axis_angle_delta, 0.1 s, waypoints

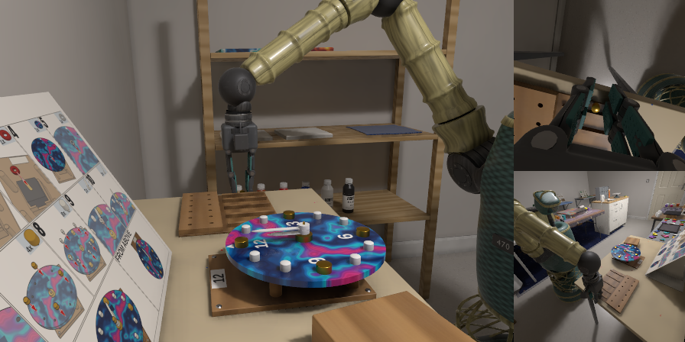R 716 -271 24, -1 0 -100, -100 10 1, 24. Camera 889 598 284, -23 -94 -25, -97 24 -2

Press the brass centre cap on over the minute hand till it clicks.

position: 0.0 0.0 -0.1; rotation: -0.59 -0.38 0.71 0.1
